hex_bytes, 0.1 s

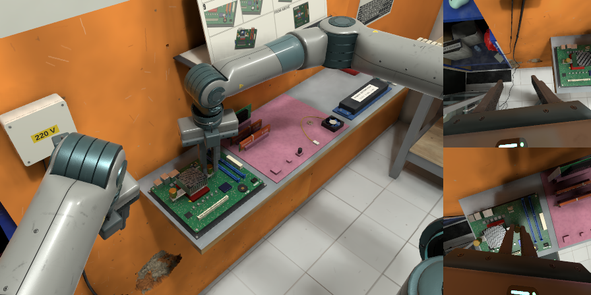R -45 626 633, -3 99 12, 96 -1 28, 17. L -230 524 356, -27 93 26, 68 -1 74, 79. Base. Camera 1533, -2 66 75, 100 2 0

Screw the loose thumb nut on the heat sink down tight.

8008008007FE808A7AEC0800800800800800800625800800800
